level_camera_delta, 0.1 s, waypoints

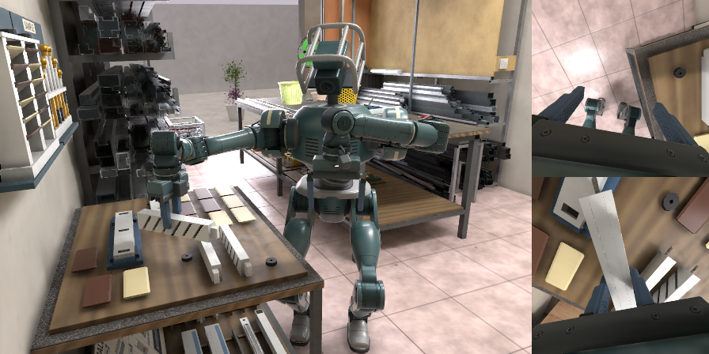R -260 407 939, -2 100 0, 41 1 91, 32. L 162 361 905, 0 100 0, -98 0 20, 110. Base. Camera 532, -1 30 95, 100 3 0

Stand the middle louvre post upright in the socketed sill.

R509493505501478500487 L500499500 B500499500
